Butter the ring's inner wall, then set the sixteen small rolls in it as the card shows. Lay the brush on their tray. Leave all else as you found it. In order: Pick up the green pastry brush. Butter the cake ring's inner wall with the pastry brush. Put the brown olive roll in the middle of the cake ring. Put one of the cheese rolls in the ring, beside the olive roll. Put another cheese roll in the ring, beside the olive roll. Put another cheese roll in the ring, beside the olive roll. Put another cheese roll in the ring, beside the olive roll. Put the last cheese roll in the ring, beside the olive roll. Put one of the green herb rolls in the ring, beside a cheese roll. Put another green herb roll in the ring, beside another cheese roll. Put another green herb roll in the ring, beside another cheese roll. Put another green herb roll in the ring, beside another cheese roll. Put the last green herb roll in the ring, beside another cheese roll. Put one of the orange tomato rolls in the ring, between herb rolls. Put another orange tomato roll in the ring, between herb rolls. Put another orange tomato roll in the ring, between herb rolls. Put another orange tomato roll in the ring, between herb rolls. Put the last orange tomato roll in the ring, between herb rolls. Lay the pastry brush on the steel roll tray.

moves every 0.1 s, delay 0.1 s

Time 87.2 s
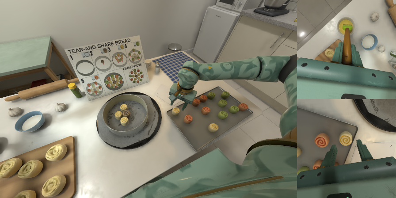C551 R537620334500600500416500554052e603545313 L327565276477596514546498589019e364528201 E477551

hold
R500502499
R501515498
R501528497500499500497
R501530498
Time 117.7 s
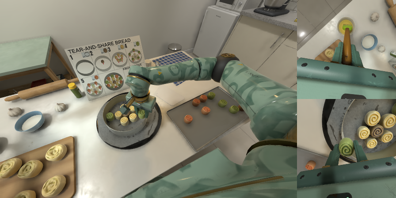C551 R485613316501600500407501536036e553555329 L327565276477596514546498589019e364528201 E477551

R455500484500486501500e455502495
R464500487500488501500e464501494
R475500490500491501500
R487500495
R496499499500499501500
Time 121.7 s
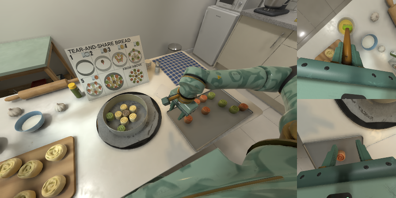C551 R536614319493600505451492587048e613549302 L327565276477596514546498589019e364528201 E477551

R551503509499518502500
R551503509499518502500
R551503510499518502503
R551504509499518502500
R551504509499519502500
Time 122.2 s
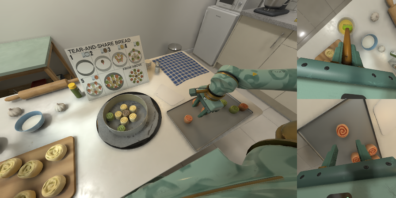C551 R564616324490599506484493598051e626533282 L327565276477596514546498589019e364528201 E477551

R551503509499519502500
R551503510499518503500e507486475
R551504510499518503500
R551503509499518502500
R550503509499518502500
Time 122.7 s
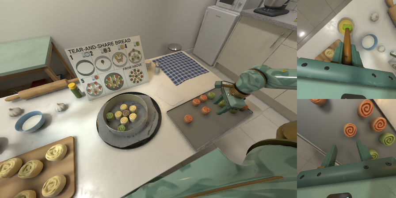C551 R591618329487599508519495598051e628525271 L327565276477596514546498589019e364528201 E477551

R549503509499518503500
R547503509498517503500
R543503508498515502500e501505498
R534503506499512501500
R525502504500509501500
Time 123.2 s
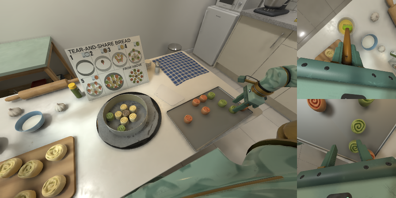C551 R615619333485598509547499589051e629525269 L327565276477596514546498589019e364528201 E477551

R514500502500505500500
hold
hold
hold
R497514502
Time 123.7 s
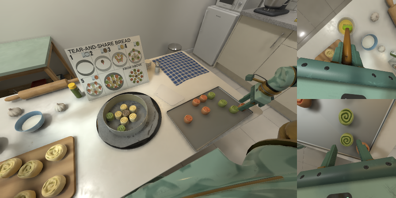C551 R622620334485598510554500584051e629526269 L327565276477596514546498589019e364528201 E477551

R494528503500500500497
R495531503
R498525501
R500514499500500500497
R500504499
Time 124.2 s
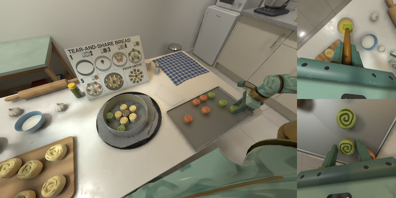C551 R620632335485598509554500584045e628531275 L327565276477596514546498589019e364528201 E477551

hold
R500500500500500500497
hold
R500500500500500500497
R500499500
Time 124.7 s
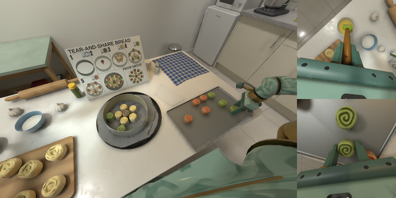C551 R620633335485598509554501584041e628531276 L327565276477596514546498589019e364528201 E477551

R500496500
R500480500
R499462499500500500497
R493453499500500500496e504485478
R483455500500501500500e502486483
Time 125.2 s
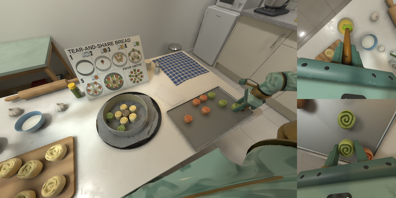C551 R619622335485598509554500584038e629526269 L327565276477596514546498589019e364528201 E477551

R468469502500503500500e500491493
R455484503499504500500e499498503
R448494504499505500500e499505510
R446498503500505500500
R445500503500505500500
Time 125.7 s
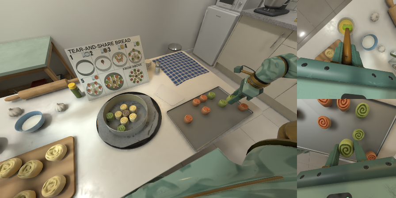C551 R598611337487599510560500580037e628526271 L327565276477596514546498589019e364528201 E477551

R445501503500505501500
R445501503500505501500
R445500503500505500500
R445500503500505500500
R446501503500505501500
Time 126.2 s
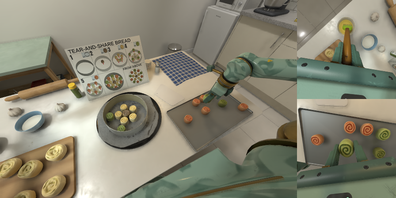C551 R568611339488599511567500574037e623536287 L327565276477596514546498589019e364528201 E477551

R446501503500505501500
R445500503500505500500
R445500503500505500500
R446500504500505500500e462522537
R446500504500505500500
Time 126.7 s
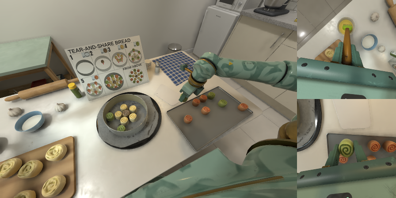C551 R538612342489599512574500567037e608551307 L327565276477596514546498589019e364528201 E477551

R445500503500505500500
R445500503500505501500
R446500503501505501500
R446500503501505500500
R446500503500505500500
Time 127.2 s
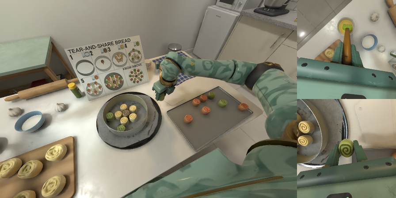C551 R508612344490599514580500560037e581559323 L327564276477596514546498589019e364528201 E477551

R446500503500504501500
R446500503500504501500e446499511
R446500503501505500500e445494508
R446500503501505501500e445491505
R449501503501505501500e448491501
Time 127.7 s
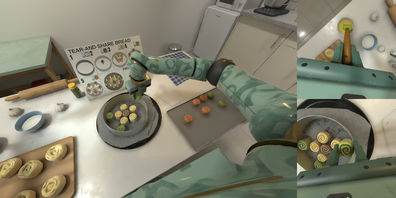C551 R478613347492599514585500552037e551558328 L327565276477596514546498589019e364528201 E477551

R454500503500504501500
R463499502500503501500
R474500502501502501500
R486500501501501501500
hold
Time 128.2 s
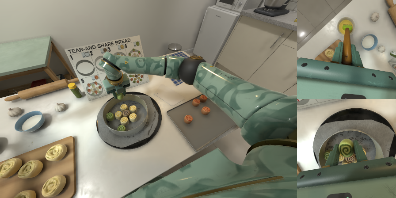C551 R458613348492599515589500546037e533556326 L327565276477596514546498589019e364528201 E477551

hold
hold
hold
R502508502
R502517503500501500500e499502499
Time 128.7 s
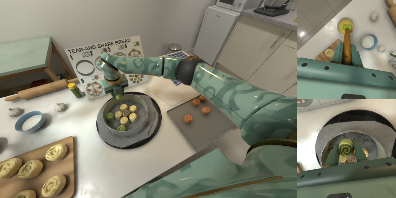C551 R458613348492598516589500546037e533556326 L327565276477596514546498589019e364528201 E477551

R500523504
R497524505
R499525503
R501523501
R501520500
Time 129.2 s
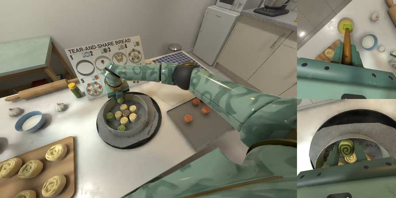C551 R458627350492598515589500546037e531562324 L327565276477596514546498589019e364528201 E477551

R500515499
R500511499
R501506500500500500508
R501503500
hold
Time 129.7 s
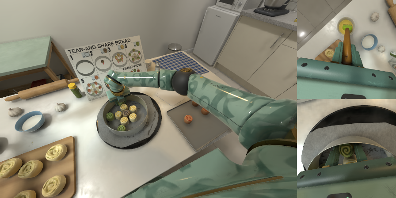C551 R458634351492598515589500546045e530565322 L327565276477596514546498589019e364528201 E477551

hold
R500496499
R501479499
R501461500
R503452501
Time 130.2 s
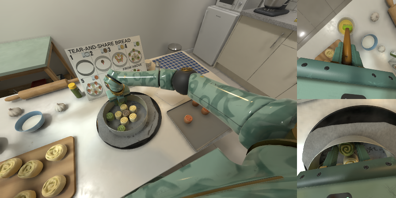C551 R458628350492598516589500546045e531561324 L327565276477596514546498589019e364528201 E477551

R508453500500499499500
R523465502499497499500
R538479503499496499500
R549492504498495498500
R555500505498494498503
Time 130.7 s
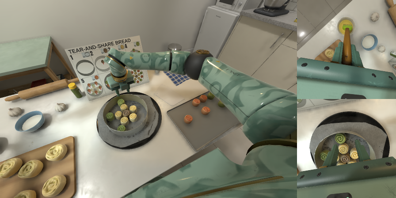C551 R469610351492599515587500550045e547551330 L327565276477596514546498589019e364528201 E477551

R558503506498494498500
R558504505498494498500
R558505505498494497500
R558505505498494497500
R558504505499494498500
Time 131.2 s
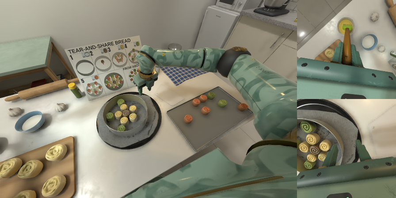C551 R500612354494599511581498559048e574550327 L327565276477596514546498589019e364528201 E477551

R558504505498494498500
R558504505498494498500
R557505504498494498503
R557505505498494498500
R557504505498494498500
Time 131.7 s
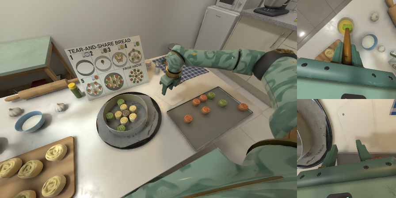C551 R531615356496600507573498568051e597547317 L327565276477596514546498589019e364528201 E477551

R557504505499494499500
R557504505499494499500
R557504505498494498500
R556504505498494498500
R556504505498494498500
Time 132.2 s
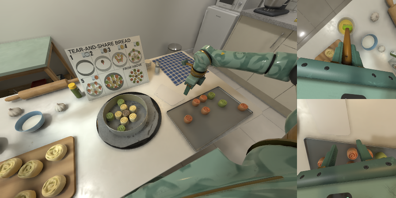C551 R562617359498600504565499576051e612543304 L327565276477596514546498589019e364528201 E477551

R557504505499494499503
R555504505499494499500
R552503505499495499500
R541503504499496499500
R529502502499497499500
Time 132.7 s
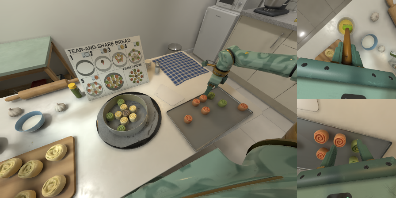C551 R591619361499600501556500583054e618541297 L327565276477596514546498589019e364528201 E477551

R516501501499498499500
hold
hold
hold
hold
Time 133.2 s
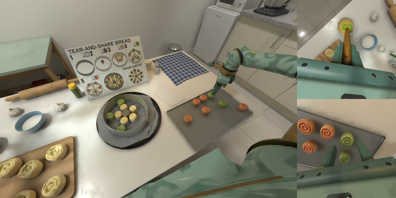C551 R597620361500600500554500584054e618541296 L327565276477596514546498589019e364528201 E477551

R501515499501500500500
R503530498501500500497
R503532498
R501524500500500500497
R500512500
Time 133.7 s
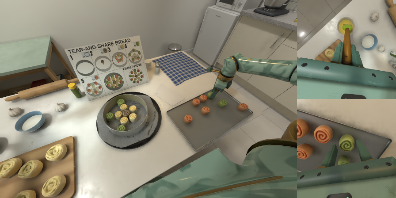C551 R598629361500600500554500584051e617544298 L327565276477596514546498589019e364528201 E477551

R500503499501500500497
R500500499
R500500500500500500497
hold
R500500500500500500497
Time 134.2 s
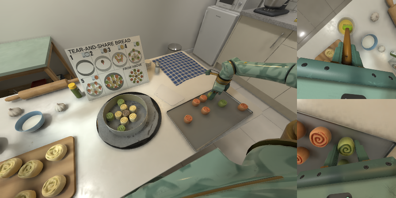C551 R598633361500600500554500584042e616545299 L327565276477596514546498589019e364528201 E477551

hold
R500496499
R500480499
R499462500
R493454498500497500497
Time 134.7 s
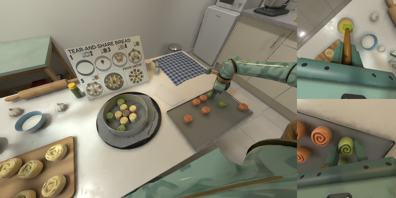C551 R598627361500600500554500584039e618542297 L327565276477596514546498589019e364528201 E477551

R484455496500494500496
R470468495500489500509
R457483493499485500497
R448494491499483500500
R446499491500482500500
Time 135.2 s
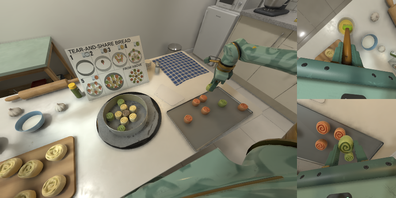C551 R582611359500600501537499593037e617541298 L327565276477596514546498589019e364528201 E477551

R446501491500481500500e483504521
R446501491500481500500e480504523
R446501491500482500500e478503524
R447501491500482500500e474505525
R446500491500482500500
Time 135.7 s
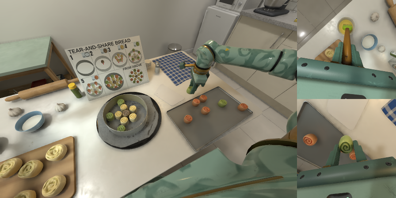C551 R553611354501600501503499600035e606543311 L327565276477596514546498589019e364528201 E477551

R446501490499482501500
R447501491500481501500
R447501491500481500500
R446501491500482500500
R446501491500482500500
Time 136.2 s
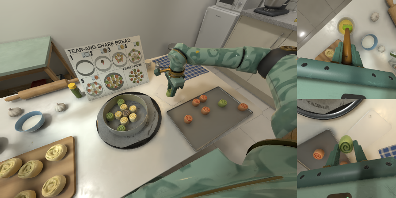C551 R523612350501600500469500595035e586546323 L327565276477596514546498589019e364528201 E477551

R447500491500482501500
R447500491500482501500
R448501491500482501500
R450501491500483500500
R459500493501486500500
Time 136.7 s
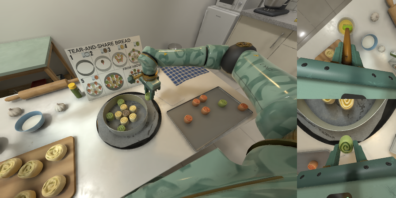C551 R494613346501600500439501579035e561547330 L327565276477596514546498589019e364528201 E477551

R470500495501490501500
R485500497500494501500
hold
hold
hold
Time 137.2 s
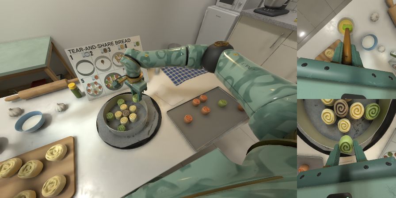C551 R483613344500600500429500570035e553547331 L327565276477596514546498589019e364528201 E477551

hold
hold
R501508501
R502517503
R503523504500500501500
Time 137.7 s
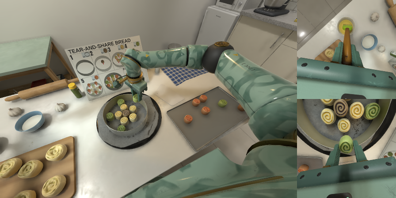C551 R483616345500600500429500570035e553549331 L327565276477596514546498589019e364528201 E477551

R504525504
R503525503
R501523501
R500519500
R500515499
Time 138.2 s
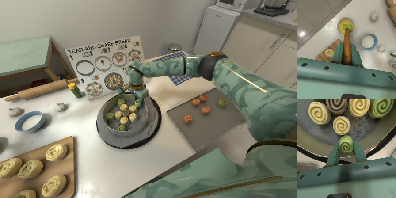C551 R485629346500600500429500570035e552556329 L327565276477596514546498589019e364528201 E477551

R500511499
R500507499500500500510
hold
hold
hold
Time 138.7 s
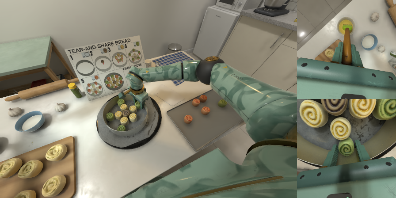C551 R484634346500600500429500570045e552558328 L327565276477596514546498589019e364528201 E477551

R501496500
R501480500
R501463500
R502453500500501500500
R507454499500503500500
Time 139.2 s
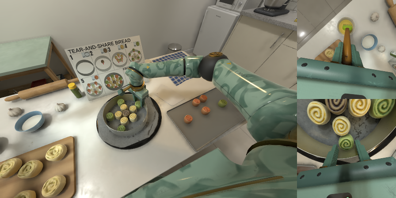C551 R485623346499600500429499570045e554550330 L327565276477596514546498589019e364528201 E477551

R520465499500508500500
R534478500500513499500
R545491500499516499500
R550500500499518500503e546503491
R552505500500519500500e548506487
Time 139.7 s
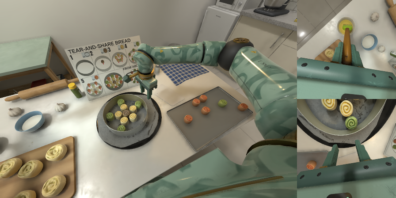C551 R501610346500600500445499584047e573545328 L327565276477596514546498589019e364528201 E477551

R552505500500519500500e546504484
R552504500499519500500
R552504500499519499500
R551504500500519499500
R551505500500519500500
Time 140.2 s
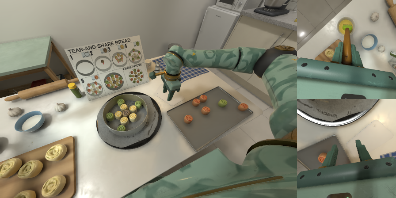C551 R529612346500600500478499598048e597546317 L327564276477596514546498589019e364528201 E477551

R551505500500519500500
R551504500499519500500
R551504500499519500500
R551505500500518499503
R551504500500518499500
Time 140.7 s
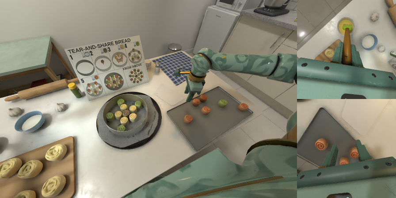C551 R557615345499600500514500599048e614543301 L327565276477596514546498589019e364528201 E477551

R551504500500519500500
R551504501500519500500
R551504500500519500500
R551504500500519500500
R551504500500519500500
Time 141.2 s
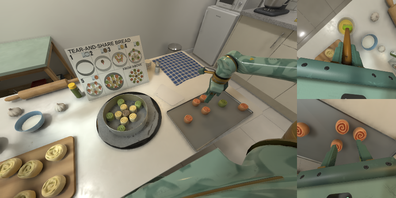C551 R584617345499600500548500588051e623538287 L327565276477596514546498589019e364528201 E477551

R550504500500518500500
R546504500500517500500
R537503500500514499500
R527502500500510499500
R514501500500505500500
